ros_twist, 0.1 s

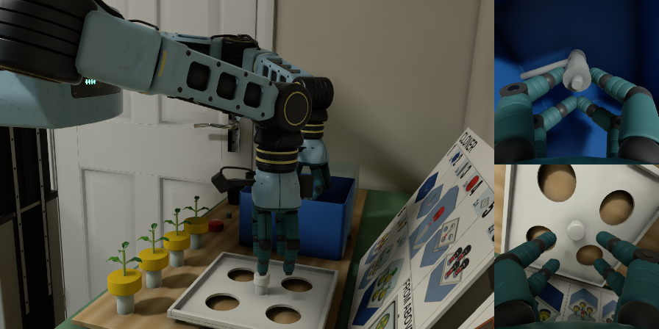R 497 -221 941, 0 0 -100, -25 97 0, 43, tips 19 -30 131, 19 29 131, -19 29 131, -19 -29 131. L 532 66 942, 0 -1 -100, -89 46 0, 22, tips 18 19 130, 19 -19 130, -19 -5 127, -19 6 127. Base. Camera 554 -832 1219, -16 96 -22, 99 17 3

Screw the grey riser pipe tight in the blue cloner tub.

right_twist: {linear: {x: 0.000, y: 0.000, z: 0.000}, angular: {x: 0.00, y: 0.00, z: 0.00}}
right_gripper: {position: 0.043}
right_thumb: {thumb_x: 0.000, thumb_y: 0.000, thumb_z: 0.000}
right_index: {index_x: 0.000, index_y: 0.000, index_z: 0.000}
right_middle: {middle_x: 0.000, middle_y: 0.000, middle_z: 0.000}
right_ring: {ring_x: 0.000, ring_y: 0.000, ring_z: 0.000}
left_twist: {linear: {x: -0.002, y: -0.004, z: -0.001}, angular: {x: 0.00, y: 0.01, z: -0.06}}
left_gripper: {position: 0.006}
left_thumb: {thumb_x: 0.000, thumb_y: 0.000, thumb_z: 0.000}
left_index: {index_x: 0.000, index_y: 0.000, index_z: 0.000}
left_middle: {middle_x: 0.000, middle_y: 0.000, middle_z: 0.000}
left_ring: {ring_x: 0.000, ring_y: 0.000, ring_z: 0.000}
cmd_vel: {linear: {x: 0.000, y: 0.000}, angular: {z: 0.00}}
